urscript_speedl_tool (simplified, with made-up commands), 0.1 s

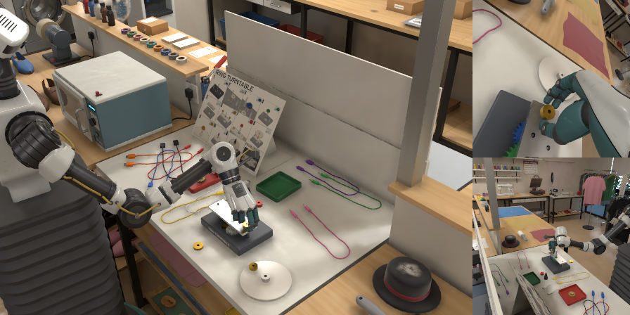R -13 1007 1168, 0 100 0, 49 0 -87, 27, tips 14 25 124, 24 67 125, 5 67 125, -11 43 56, -22 42 51. Camera 1955, -2 55 83, 100 5 0

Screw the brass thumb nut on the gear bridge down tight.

speedl(in_tool([0.000, 0.000, 0.000, 0.01, 0.00, -2.03]), a=5)
rq_move(181)
set_thumb([0.000, 0.000, 0.000])
set_index([0.000, 0.011, 0.000])
set_middle([0.010, 0.009, 0.000])
set_ring([0.000, -0.006, 0.012])
set_little([0.005, -0.015, 0.012])
